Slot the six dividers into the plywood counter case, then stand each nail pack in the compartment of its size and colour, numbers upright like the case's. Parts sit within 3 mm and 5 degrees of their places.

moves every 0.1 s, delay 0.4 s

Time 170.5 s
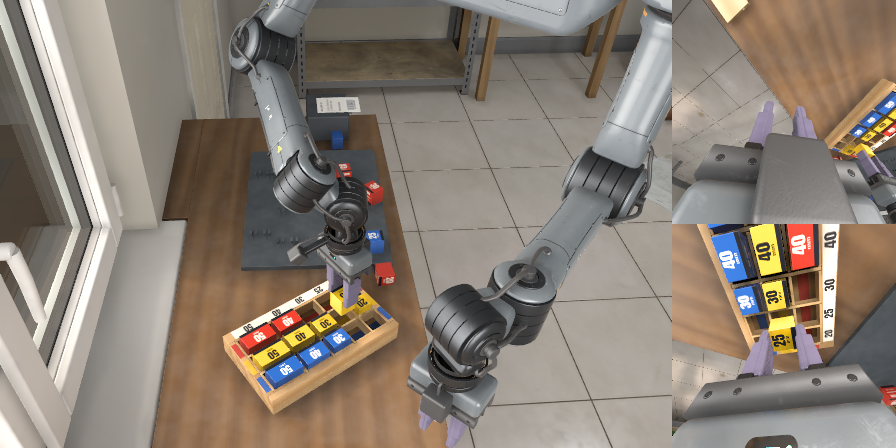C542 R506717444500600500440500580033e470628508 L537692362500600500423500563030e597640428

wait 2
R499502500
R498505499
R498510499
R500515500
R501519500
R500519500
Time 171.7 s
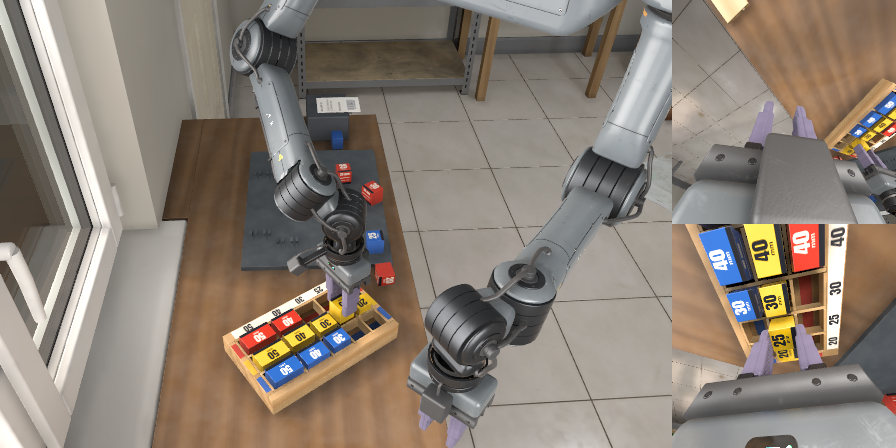C542 R506725444500600500440500580033e471629507 L537692362500600500423500563030e597640428

R500500500
hold
hold
hold
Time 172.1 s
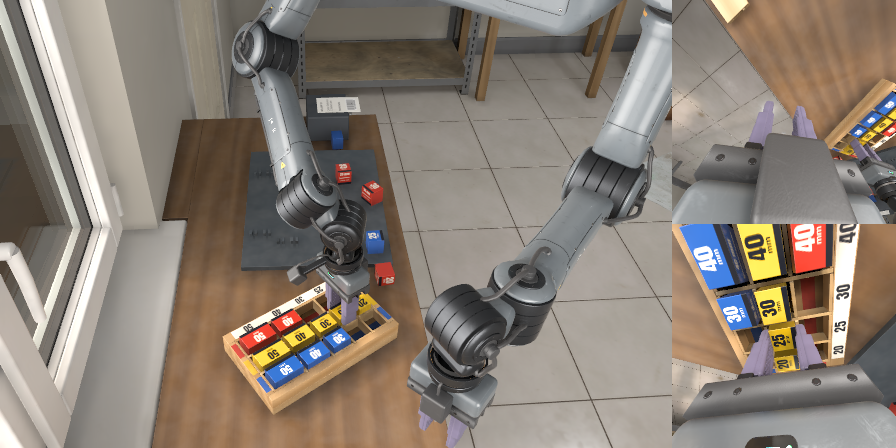C542 R505729444500600500440500580033e471629506 L537692362500600500423500563030e597640428

hold
R500493500
R500485501
R500477503500499500500
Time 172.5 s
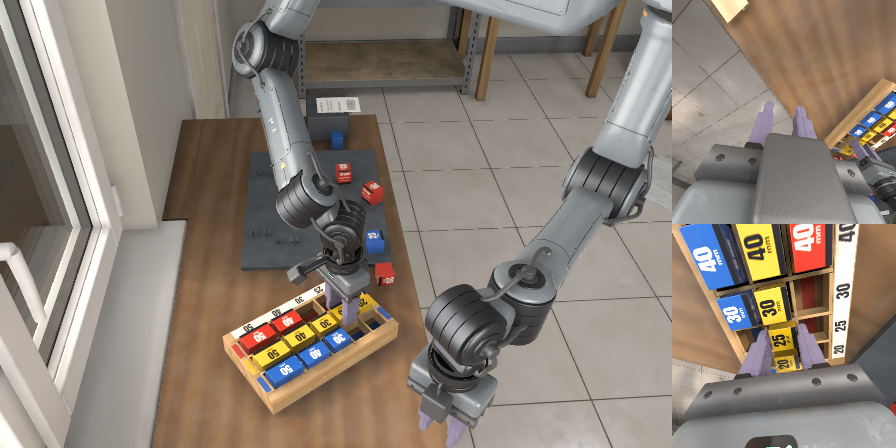C542 R505729444500600500441500581038e471629506 L537692362500600500423500563030e597640428

R500473507500498500506
R500481522500494500500
R501493539500489500500
R501499554500485500500
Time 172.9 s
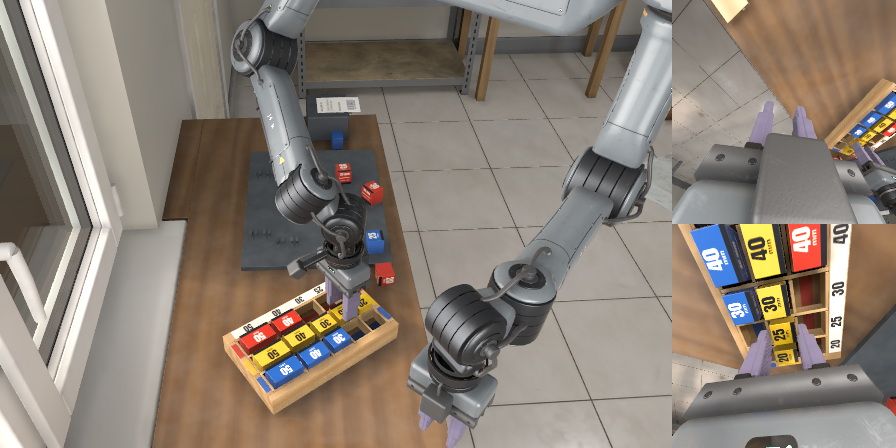C542 R505723444500600500440500580038e470629508 L537692362500600500423500563030e597640428

R501500562500483500500
R502501565500482500500
R502501565500481500500
R502500565500482500500
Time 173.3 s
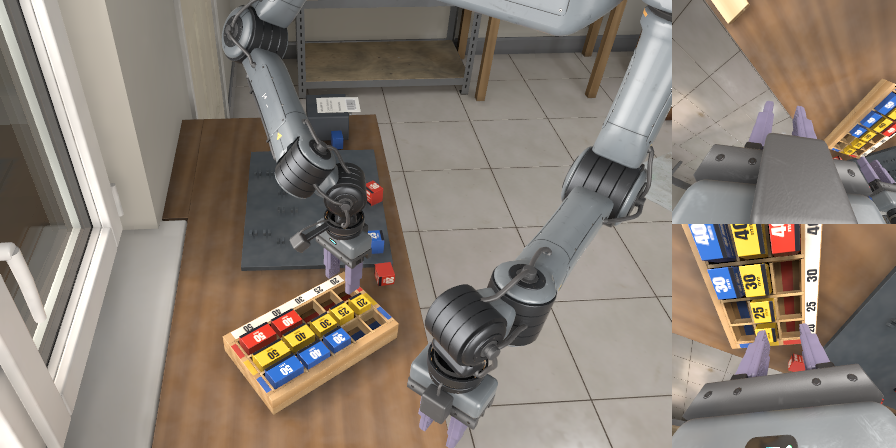C542 R506717460500600500429500570044e463625520 L537692362500600500423500563030e597640428

R502500565500482500500
R501500565500482500500
R501500565500482500500
R501500564500482500500
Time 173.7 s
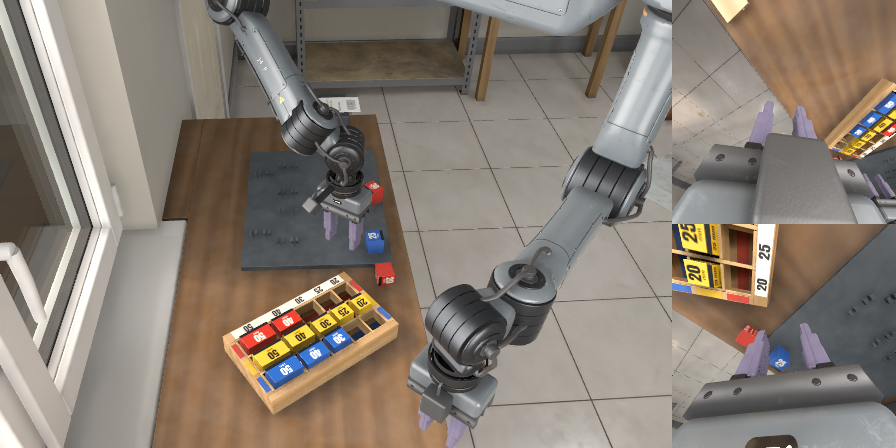C542 R507718489500600500412500548044e455613539 L537692362500600500423500563030e597640428

R502500564499481500500
R501500564499481500500
R500500564500482500500
R501501560500483500500
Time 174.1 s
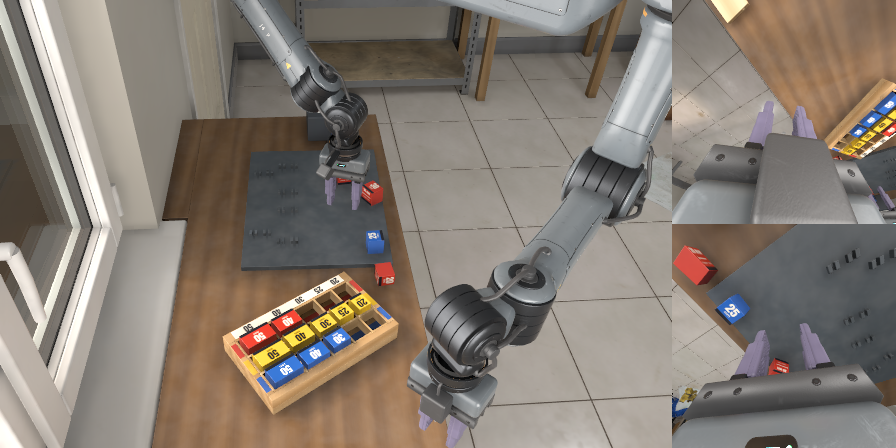C542 R507718518500600501402500522044e451600552 L536692362500600500423500563030e597640428

R501502552499485500500
R501507536499490500500
R500512519500494500500
R500510506
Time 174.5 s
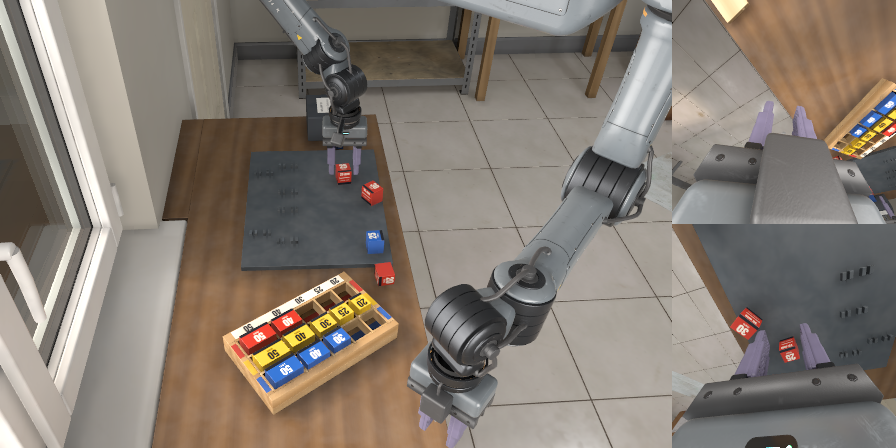C542 R508718546500600500400500494044e453594561 L536692362500600500423500563030e597640428

R501505501
R500502501
hold
hold
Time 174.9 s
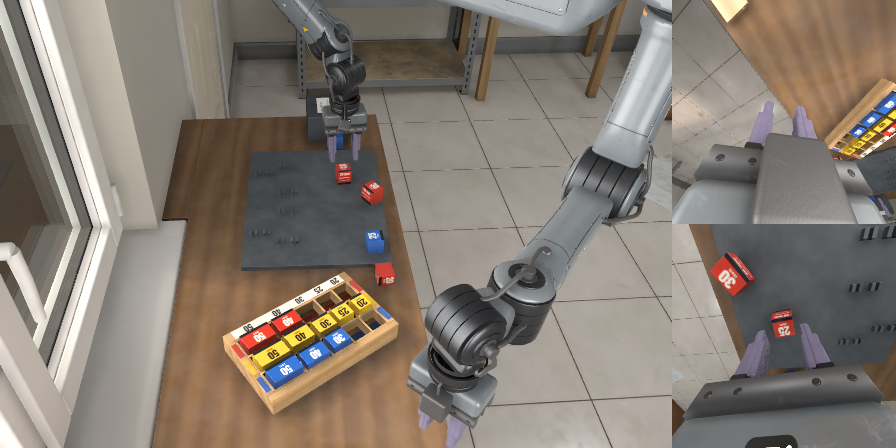C542 R508721557500600499401500483044e454595562 L537692362500600500423500563030e597640428

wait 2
R500504500
R500509500
R500516499
R500521500500499500497
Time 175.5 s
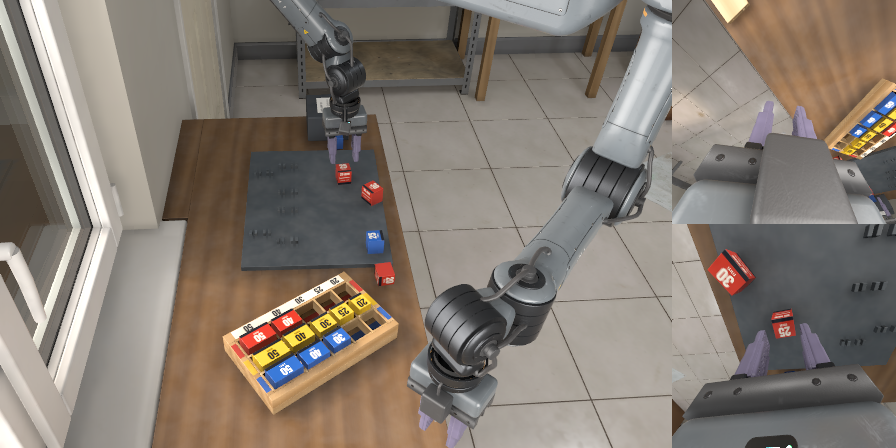C542 R508722557500600500401500483044e455596562 L537692362500600500423500563030e597640428

R500516500
R500507500
R500502500
hold
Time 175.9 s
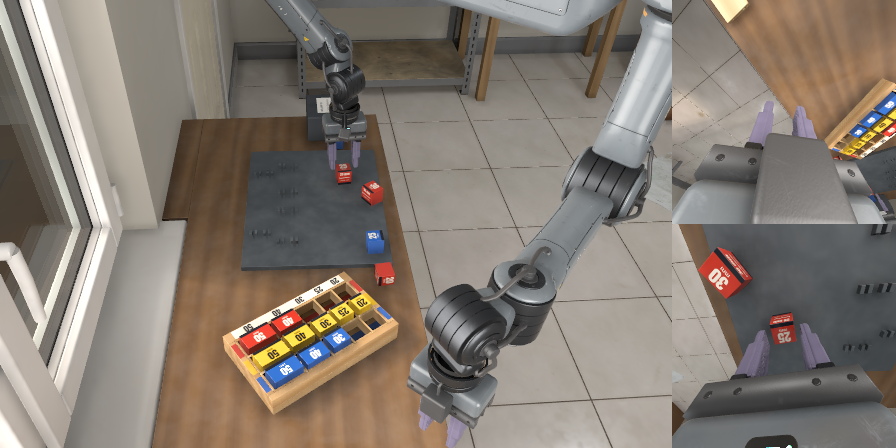C542 R508728557500600499401500483044e457601560 L536692362500600500423500563030e597640428

R500500500500500500497
hold
R499500500500500500497
R500500500
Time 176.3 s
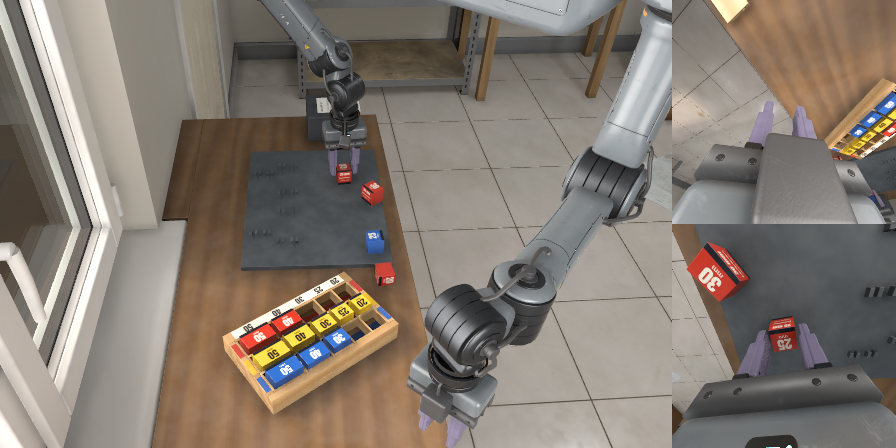C542 R508730557500600500402500483041e457602560 L537692362500600500423500563030e597640428

R500500500500500501497
hold
R500500500500500500497
hold
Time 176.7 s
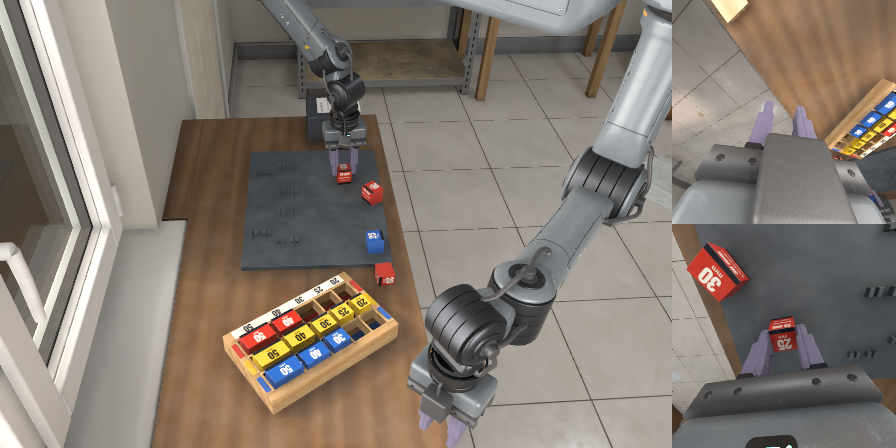C542 R508730557500600500402500483035e457602560 L537692362500600500423500563030e597640428

R500499500
R500494500
R500486500
R499471501
R500460499500502500500
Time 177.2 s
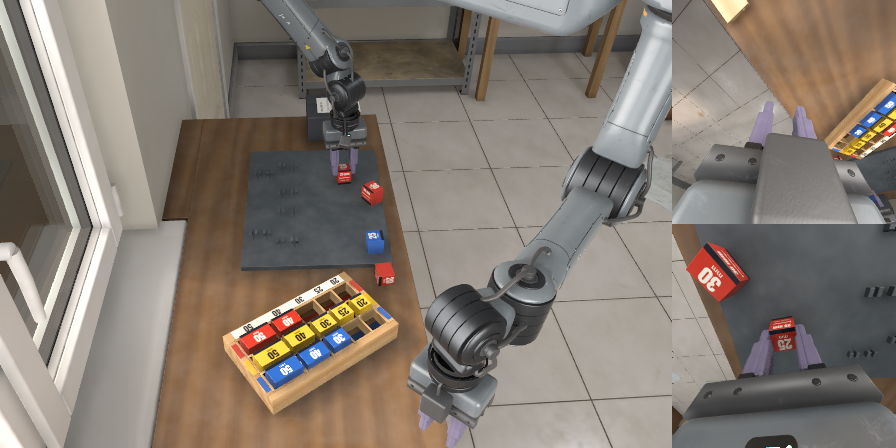C542 R508730557500600500402500483032e457602560 L537692362500600500423500563030e597640428

R499462491500507500500
R499472481500514500500
R497486467500524500500
R496496456500531500500
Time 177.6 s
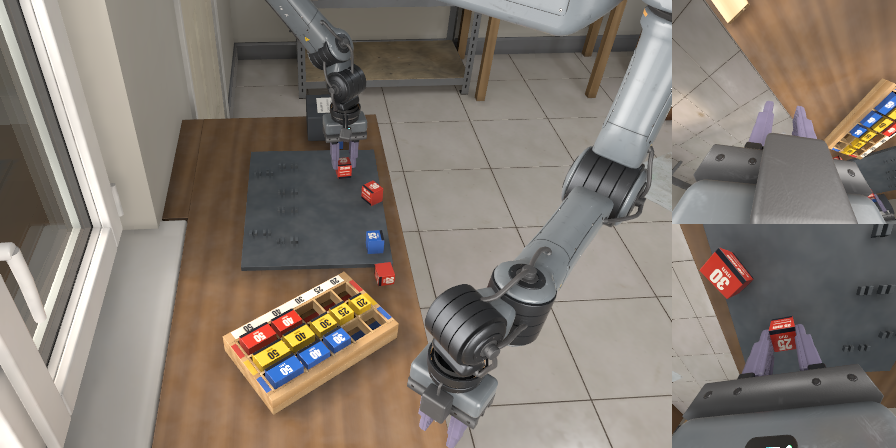C542 R508721557500600500401500483032e454593563 L537692362500600500423500563030e597640428

R496500450500535500500
R497500449500537500500
R496500449500538500500
R495500449500538500500e496515482
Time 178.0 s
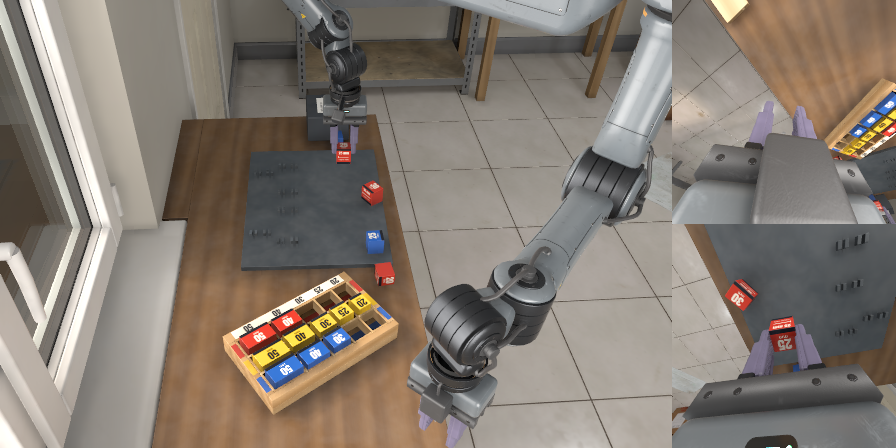C542 R507711546500600500401500511032e452588564 L537692362500600500423500563030e597640428

R495500449500538500500
R496500449500538500500
R496500450500538499500
R496500449500538499500
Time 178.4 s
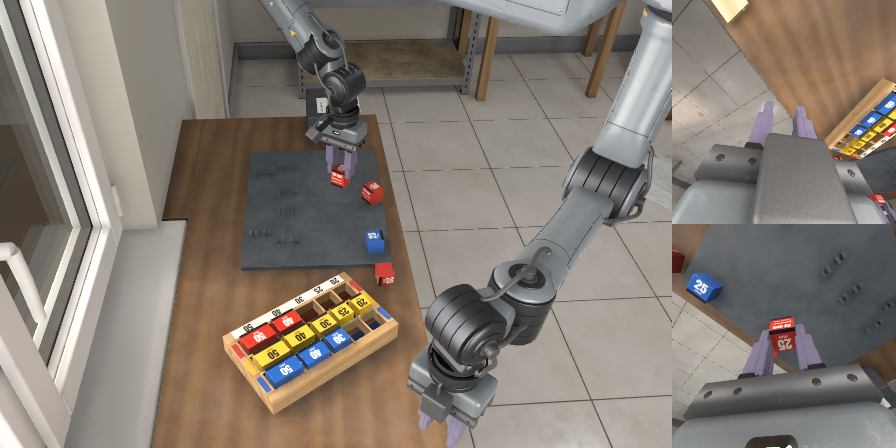C542 R505711524500600500422500563032e450594558 L537692362500600500423500563030e597640428

R495500450501538500500
R496500450501538500500
R496500450500538500500
R496500450500538500500
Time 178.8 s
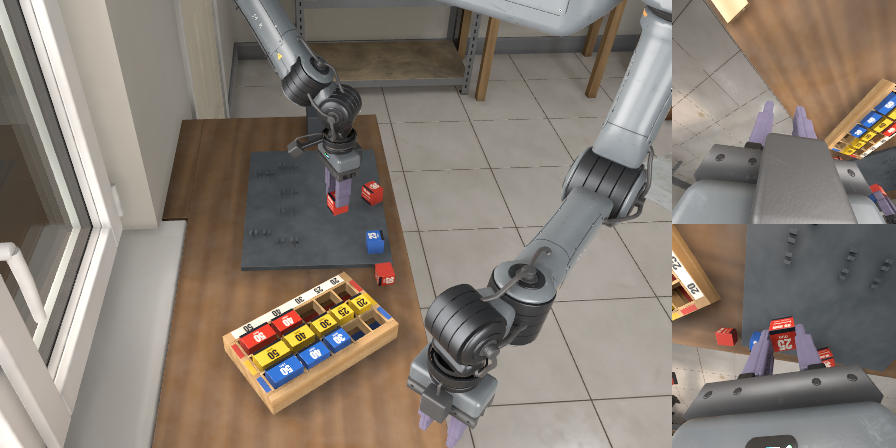C542 R503711500500600500469501595032e452605548 L537692362500600500423500563030e597640428

R496500450500538500500e517526465
R496500450500537500500
R496502455501534500500
R497506463501528500500
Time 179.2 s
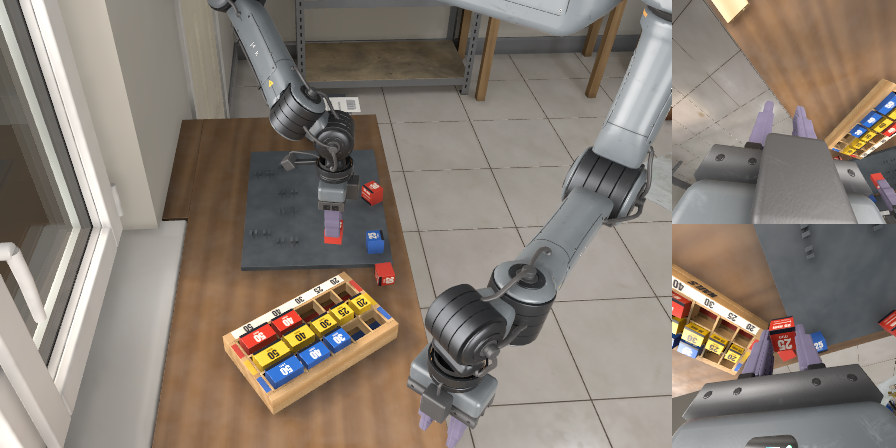C542 R501711478500600500527500596032e459618536 L537692362500600500423500563030e597640428

R498513476500518501500
R499517489500509501500
R500513498
R500505499
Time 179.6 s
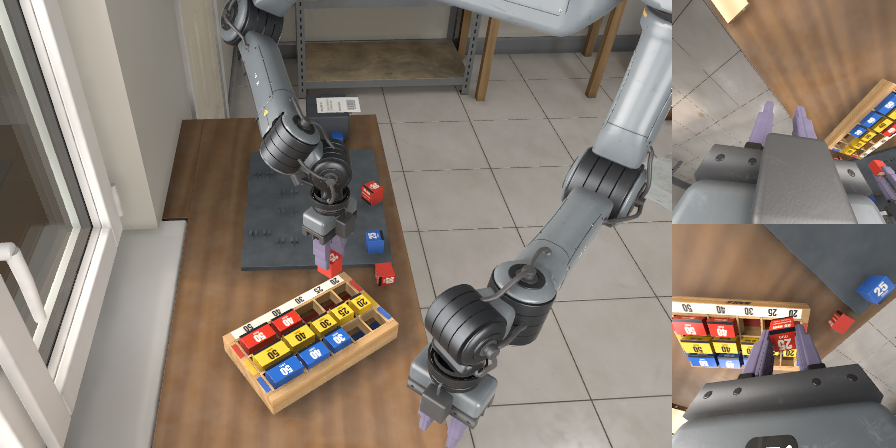C542 R500712457501600500572499569032e467627521 L537692362500600500423500563030e597640428

R500500499499500500500
R500500500
R500500501
hold
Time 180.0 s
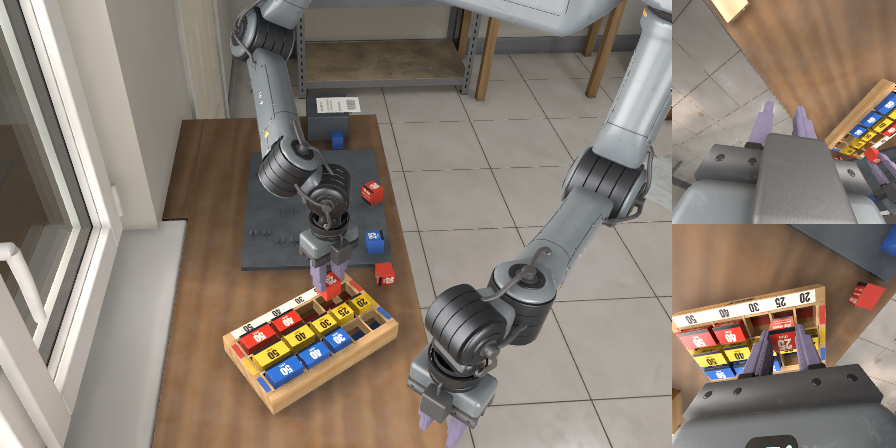C542 R499718452500600501580500559032e469628519 L537692362500600500423500563030e597640428

hold
hold
hold
R500502500
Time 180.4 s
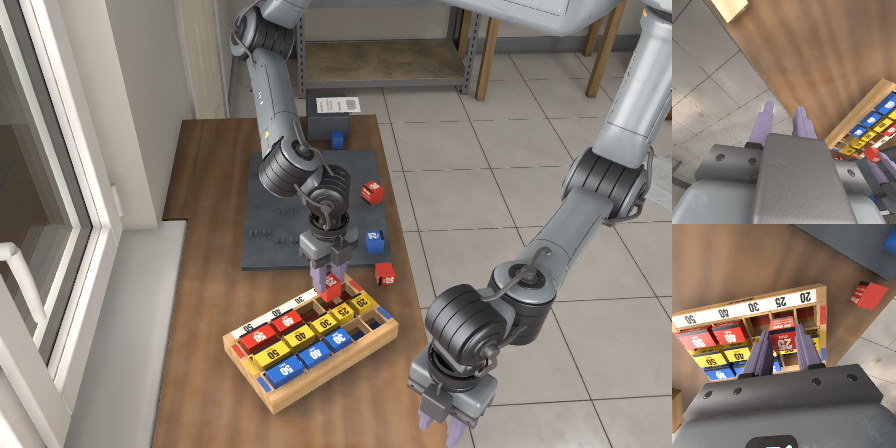C542 R499718452500600500581500559032e468628519 L537692362500600500423500563030e597640428

R499504500
R500510500
R500516500
R500519500
R500519500
R500514500
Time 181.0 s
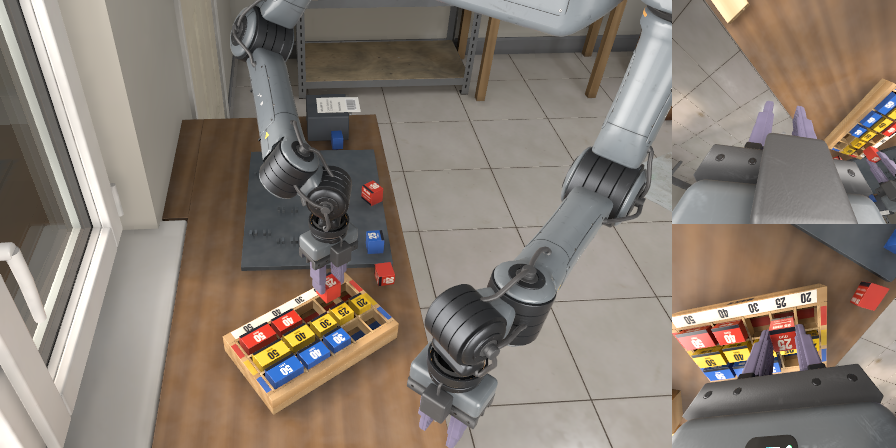C542 R499719452500600500580500559032e469628519 L537692362500600500423500563030e597640428

R500509500
R500504500
R500501500500500500505
hold
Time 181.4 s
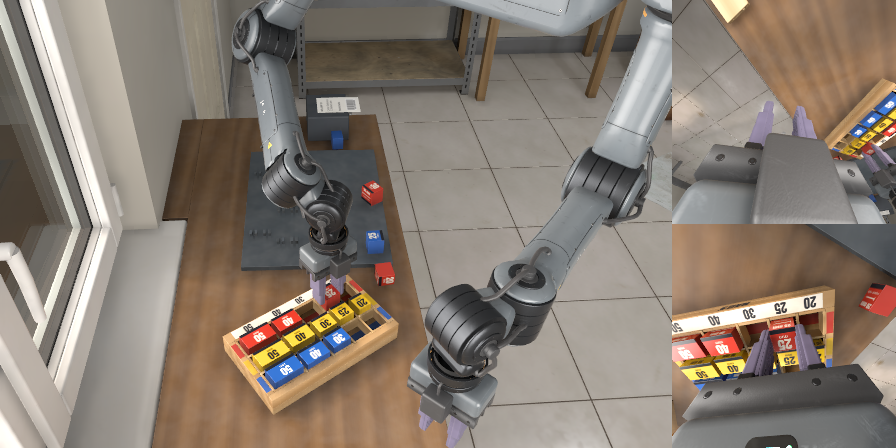C542 R499727452500600500580500559032e470629518 L537692362500600500423500563030e597640428

hold
hold
hold
hold
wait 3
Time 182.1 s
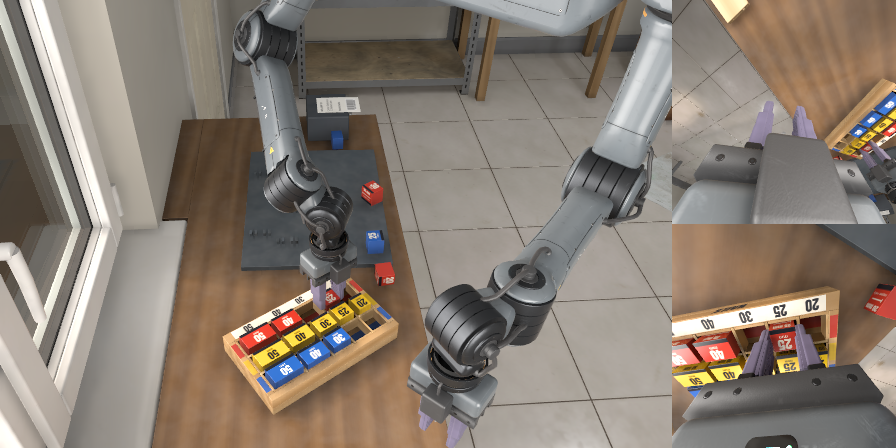C542 R499729452500600500580500559032e470629518 L537692362500600500423500563030e597640428

hold
R500493500
R500485501
R500477502
R502473507500500500508
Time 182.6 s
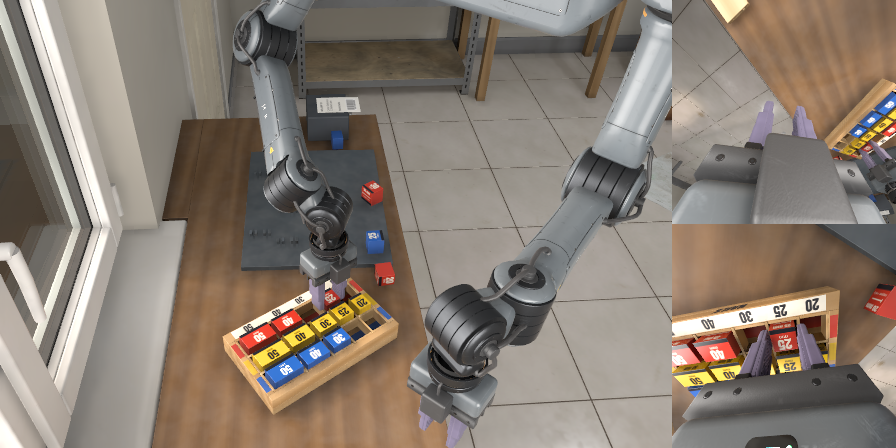C542 R499729452500600500580500559037e470629518 L537692362500600500423500563030e597640428

R507481521
R511493537
R516499552
R518500560
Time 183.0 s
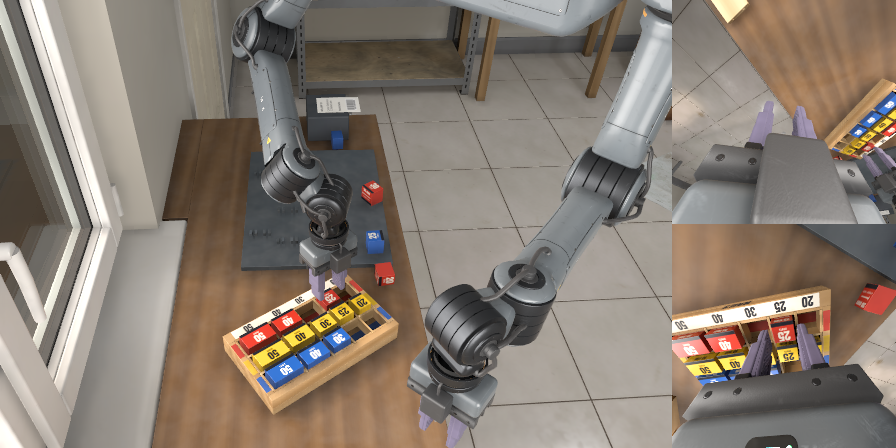C542 R499719453500600500580500559037e469628521 L536692362500600500423500563030e597640428

R519501563
R519501562e486473538
R519500562
R518500562
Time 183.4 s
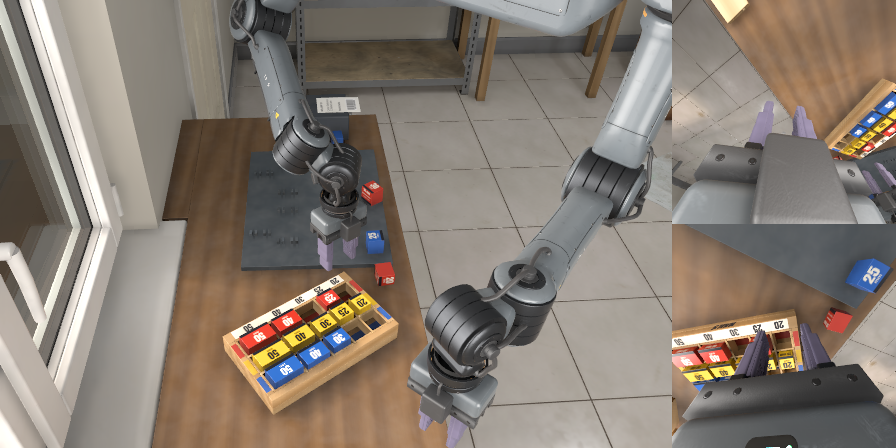C542 R506717474500600500580500559045e466623538 L537692362500600500423500563030e597640428

R518500562
R518500561500501500500
R518500560
R517501558499501500500
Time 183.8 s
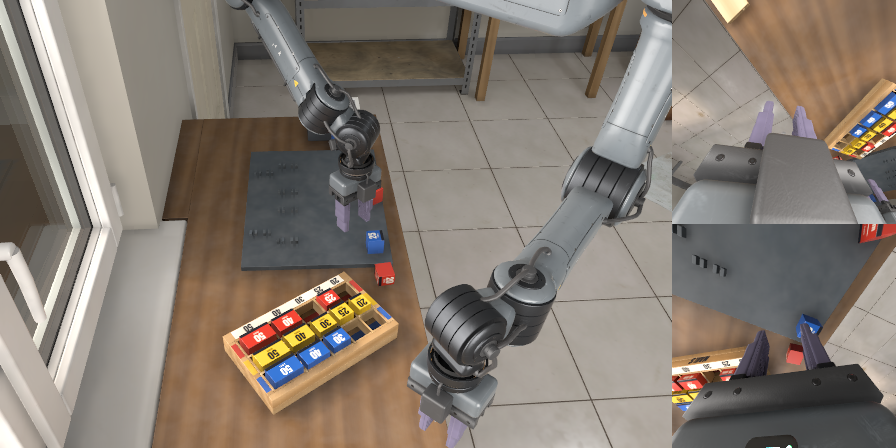C542 R514718502500600500580500560045e461611553 L536692362500600500423500563030e597640428

R513504546
R508507532
R505509516
R502509505
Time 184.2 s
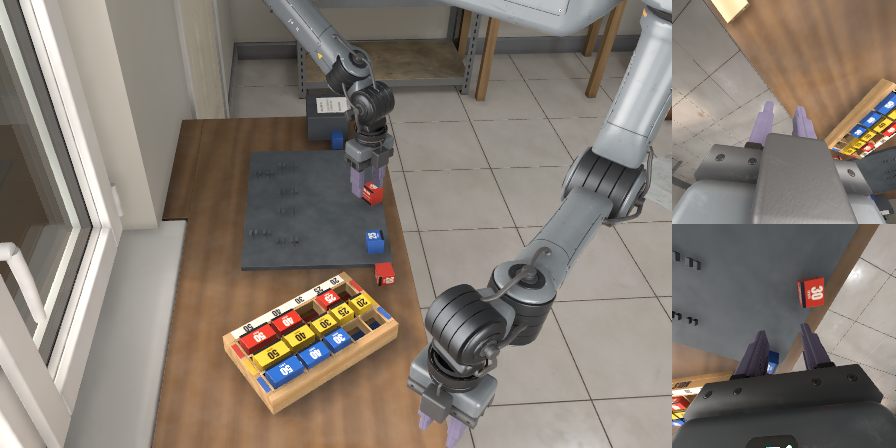C542 R522718530500600500581499559045e462605562 L537692362500600500423500563030e597640428

R500506500
hold
hold
hold
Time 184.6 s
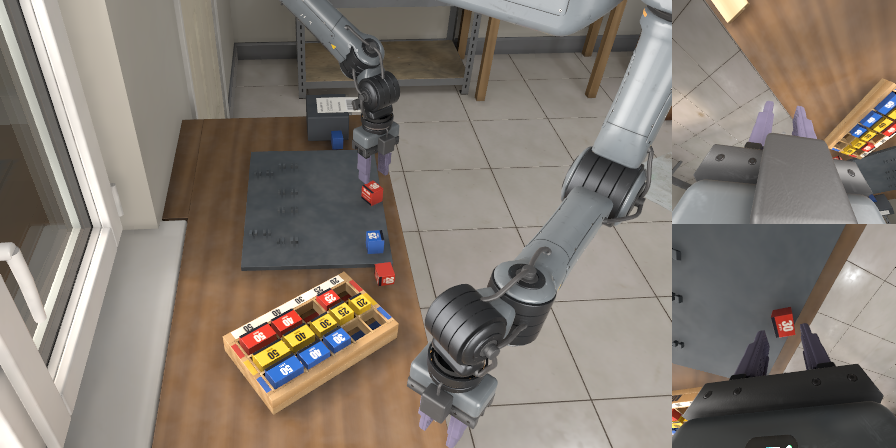C542 R525721539500600500581500559045e464606564 L537692362500600500423500563030e597640428

hold
R500504499
R500509499
R500516500
R500521500500500500497e504511492
R500516500
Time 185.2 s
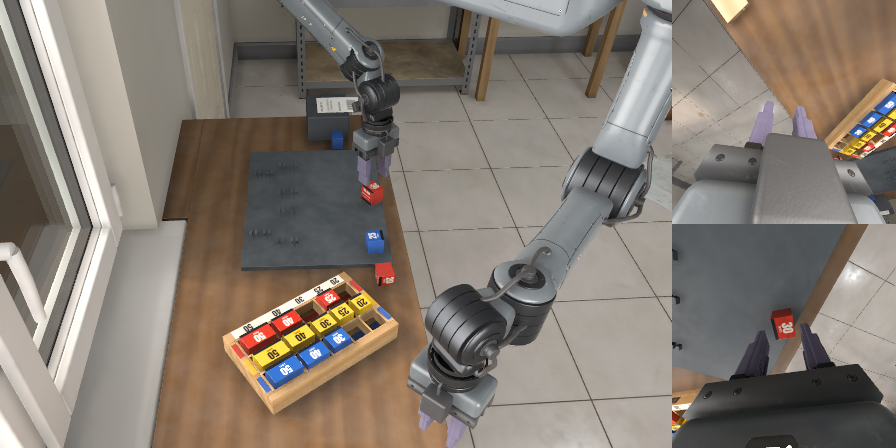C542 R525722539500600500581500559045e465607564 L537692362500600500423500563030e597640428

R500508500
R500502500501500500497
R500500500
R499500500500500500497
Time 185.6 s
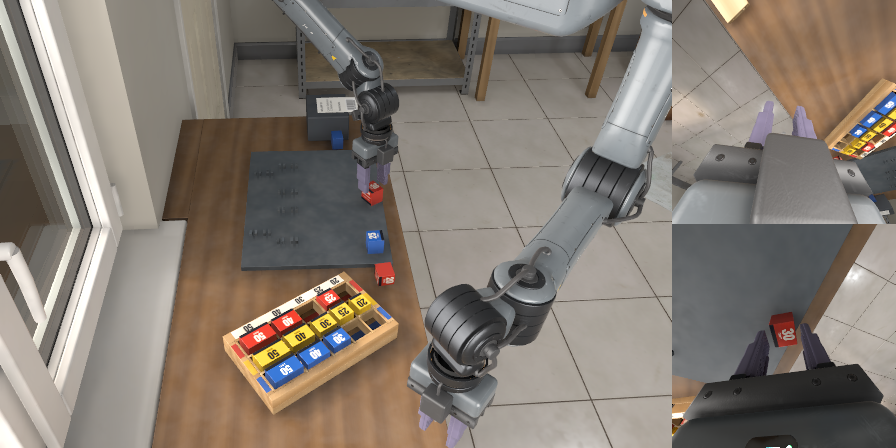C542 R525729538500600500581500559045e467611561 L537692362500600500423500563030e597640428

hold
R500500501500500500497
hold
R500500500500500500497
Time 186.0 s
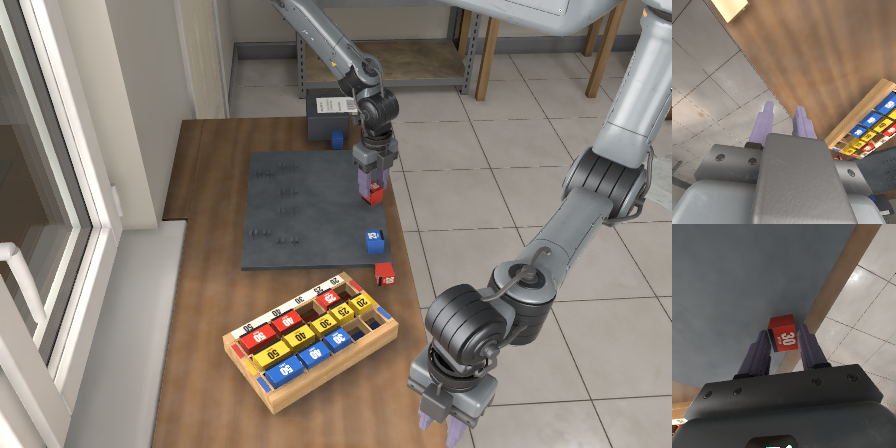C542 R525730538500600500581500559037e467611561 L537692362500600500423500563030e597640428

hold
hold
R500494500500500500497
R500485500
R500471500
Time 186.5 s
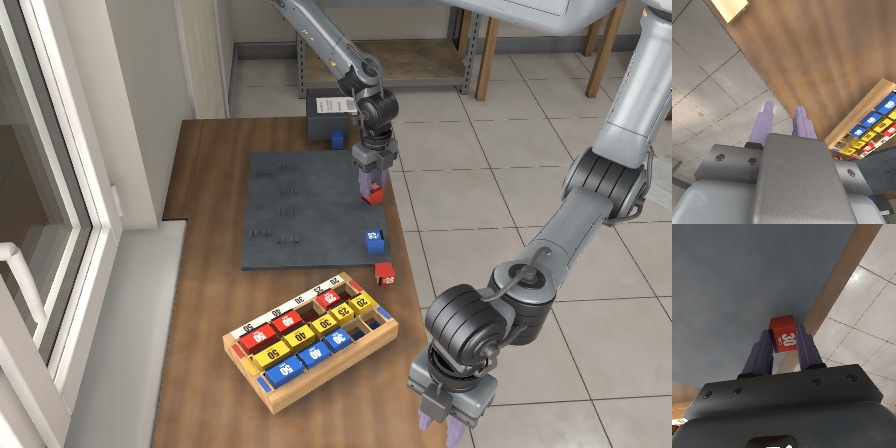C542 R525730538500600500581500559033e467611561 L537692362500600500423500563030e597640428

R499460498500501500500
R496462489500505500500
R492472478500511500500
R486485460500518500500
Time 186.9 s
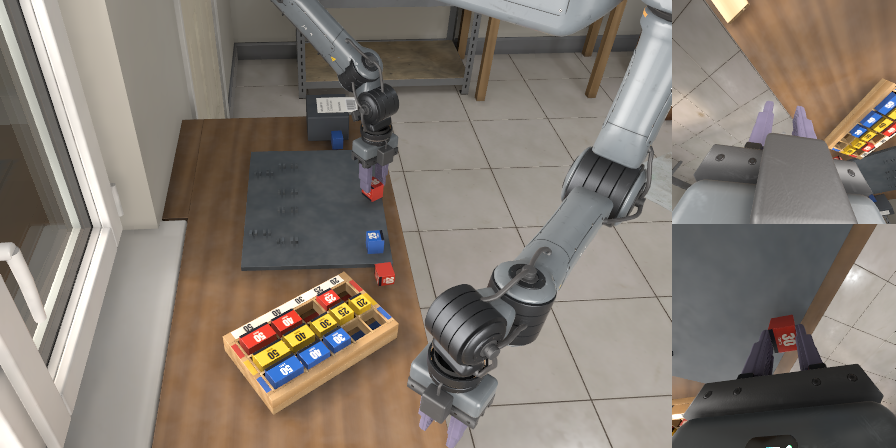C542 R525723538500600500581500559033e465607563 L537692362500600500423500563030e597640428

R481495447500525500500
R478500440500528500500
R478500439500529500500e501517483
R477500439500530500500
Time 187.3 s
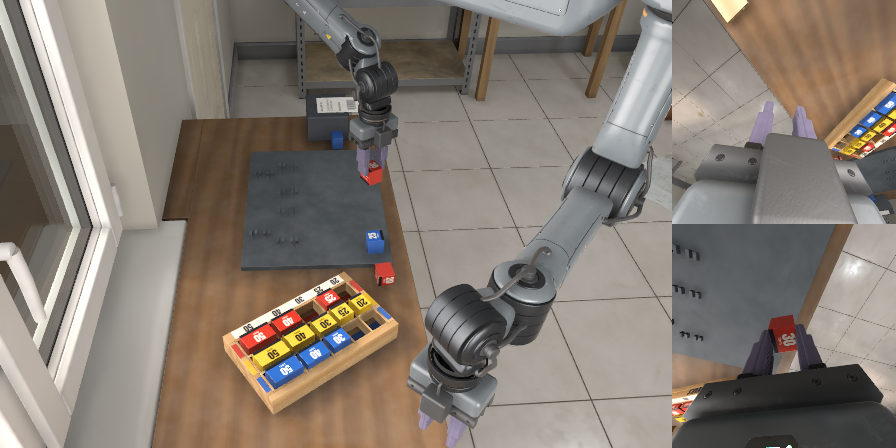C542 R521711529500600500590499545033e460601564 L537692362500600500423500563030e597640428

R477500439500530500500
R477500441500530500500
R477500440500530500500e521537467
R477500439501530500500e522537459
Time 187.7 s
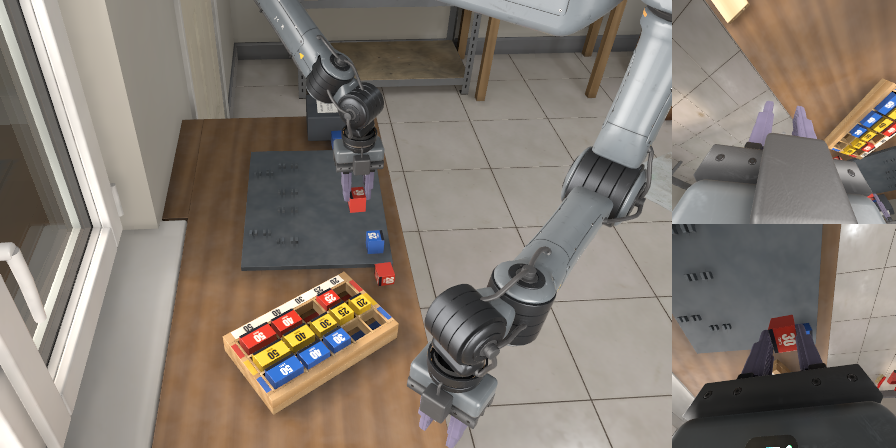C542 R511711501500600500600500502033e461608558 L536692362500600500423500563030e597640428

R477499439501530500500e522532454
R478500440500529500500e519526451
R479501444500527500500e515520451
R483506455500522500500e510512460
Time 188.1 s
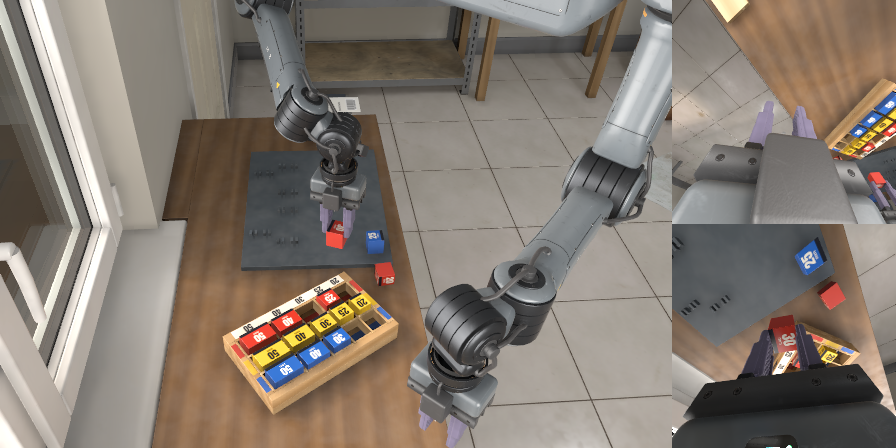C542 R501711474500600500590500457033e470624544 L536692362500600500423500563030e597640428

R488512467500516500500
R493515484500509500500
R497513495
R500507500
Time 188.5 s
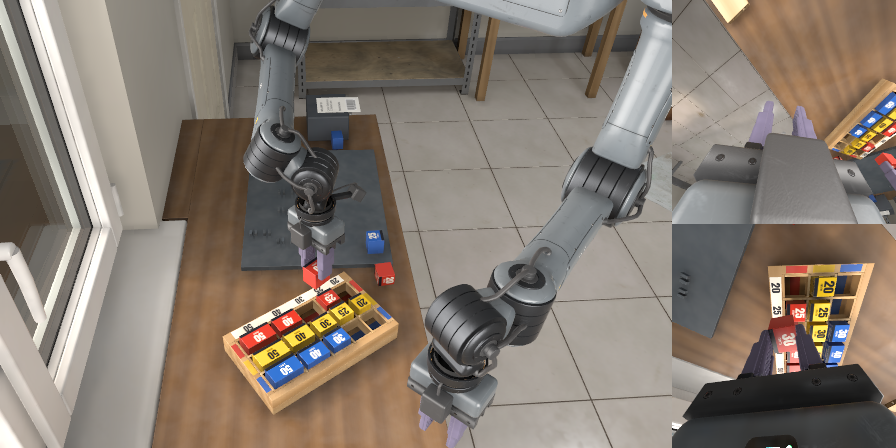C542 R492712450501600500566500425033e477633523 L537692362500600500423500563030e597640428

R500502500500500501500
hold
hold
R500500501
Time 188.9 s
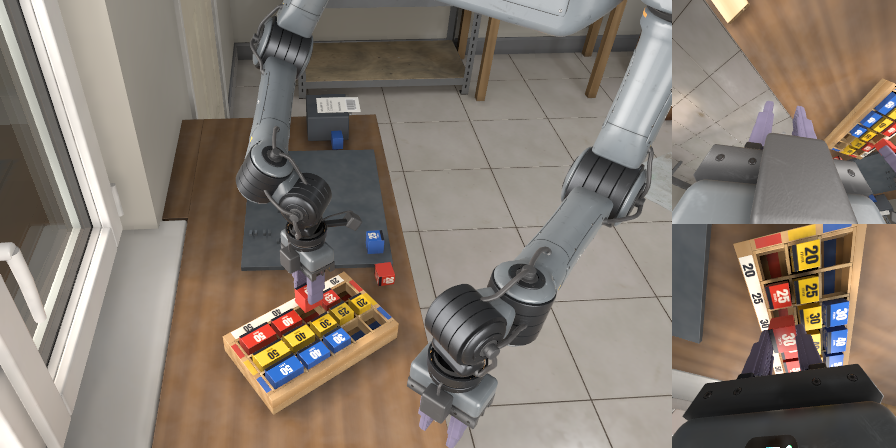C542 R490717445501600500560500420033e478633520 L537692362500600500423500563030e597640428

hold
hold
hold
R500502501
R500506502
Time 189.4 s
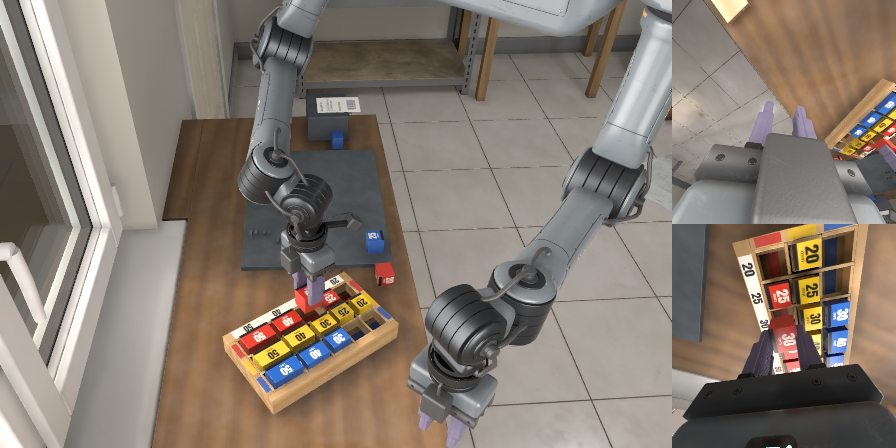C542 R490717446500600500559500420033e478633520 L537692362500600500423500563030e597640428

R500513502
R500517501
R500515500
R500511500
R500510500
